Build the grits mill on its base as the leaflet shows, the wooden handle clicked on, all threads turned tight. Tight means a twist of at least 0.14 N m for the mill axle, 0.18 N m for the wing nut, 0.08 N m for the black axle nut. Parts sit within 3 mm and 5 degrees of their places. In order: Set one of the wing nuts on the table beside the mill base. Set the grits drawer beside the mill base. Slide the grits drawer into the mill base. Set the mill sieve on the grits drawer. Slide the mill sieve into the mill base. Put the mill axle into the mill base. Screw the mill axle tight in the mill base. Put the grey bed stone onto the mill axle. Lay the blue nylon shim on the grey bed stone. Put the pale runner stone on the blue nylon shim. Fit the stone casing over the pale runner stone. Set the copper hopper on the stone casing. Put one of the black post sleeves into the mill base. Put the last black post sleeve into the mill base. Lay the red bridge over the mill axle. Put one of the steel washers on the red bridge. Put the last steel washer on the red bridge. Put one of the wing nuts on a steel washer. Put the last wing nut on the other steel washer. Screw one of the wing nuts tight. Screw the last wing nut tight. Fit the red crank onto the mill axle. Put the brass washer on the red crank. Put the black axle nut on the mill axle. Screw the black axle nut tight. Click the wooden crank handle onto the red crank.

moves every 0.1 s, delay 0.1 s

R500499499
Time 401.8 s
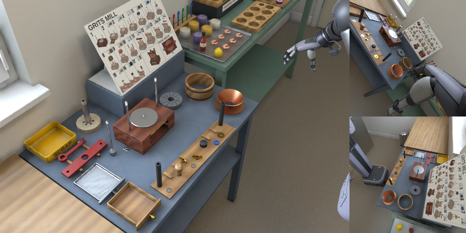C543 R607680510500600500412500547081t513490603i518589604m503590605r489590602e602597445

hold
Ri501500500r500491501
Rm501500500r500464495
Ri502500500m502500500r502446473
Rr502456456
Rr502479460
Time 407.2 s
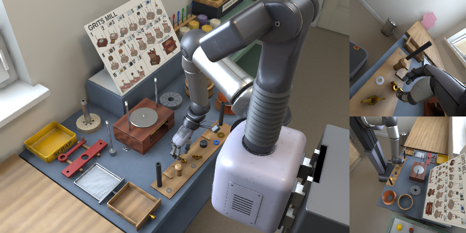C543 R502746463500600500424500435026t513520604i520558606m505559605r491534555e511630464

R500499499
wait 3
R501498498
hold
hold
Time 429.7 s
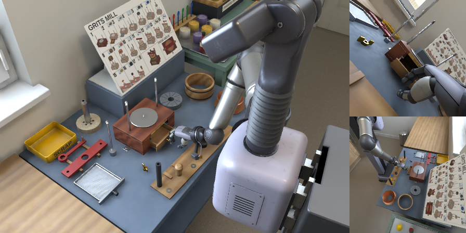C543 R496750481472594520424465555018t512523605i520553604m505553604r491534555e554651478

R487500508i500502500
R490499506
R493499504
Ri500501500
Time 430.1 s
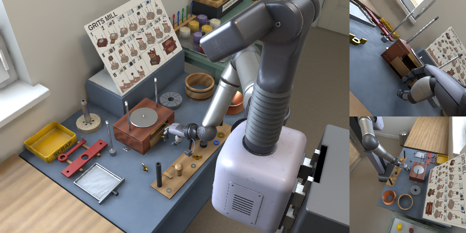C543 R491750484472594520424466556020t512523605i520555605m505555605r491534555e550650478

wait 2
Ri501504501m501505501
hold
R500498499
R505496495i500505502m501506502
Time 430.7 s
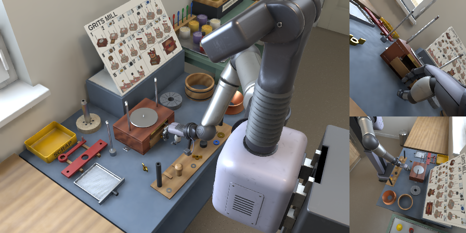C543 R491750485472594520424466556018t512523605i520553604m505553604r491534555e550650478

R509488492i500506502m501506502
R512476490e537490499
R509471486500500499500t500497500i500504500m500503500e541489498
R501472483i500501499m499500499
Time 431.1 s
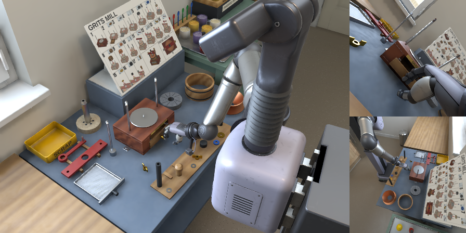C543 R493747483472594520424466555023t512523605i520559606m506559606r491534555e554649478

R488479476498500498500i500499499m499499499
R474486470498500497500
R461491463496500494500
R452494456494500491500
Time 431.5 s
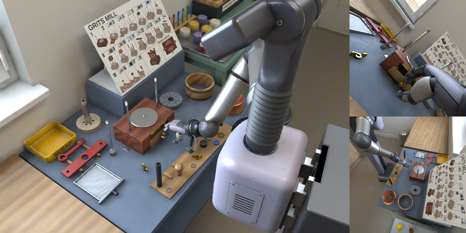C543 R491740477474595519424468556026t512520605i520559606m505559606r491534555e559646478

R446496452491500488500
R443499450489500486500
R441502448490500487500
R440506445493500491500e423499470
